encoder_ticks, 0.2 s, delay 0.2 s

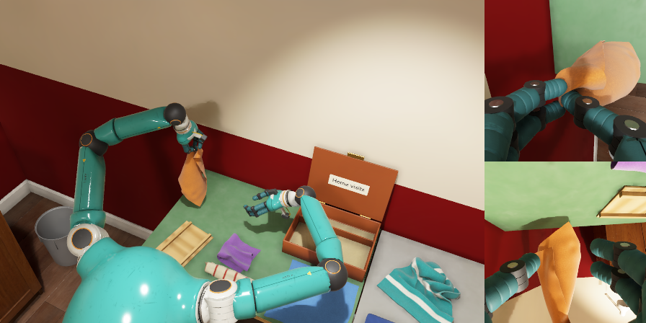R joints 102 81 -60 96 141 -59 -151, 557 -124 142, 1 83 -55, -100 2 1, 45, tips 0 -31 145, 12 30 146, -12 31 147. L joints 150 63 -79 90 -83 95 -126, 589 125 304, 43 -1 -90, -90 11 -43, 0, tips 0 5 145, 12 -7 146, -12 -7 147. Torso joints 296. Base. Camera -461 -559 1336, 68 32 -66, 43 -90 0
3210,2968,1361,3137,3653,1374,330,45,0,-31,145,12,30,146,-12,31,147,3760,2763,1154,3069,1106,3131,613,0,0,5,145,12,-7,146,-12,-7,147,296,0,0,2048

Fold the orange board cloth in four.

3173,2939,1407,3121,3636,1363,329,45,0,-31,145,12,30,146,-12,31,147,3754,2767,1158,3077,1104,3136,521,0,0,-12,136,12,5,140,-12,7,140,299,0,0,2048
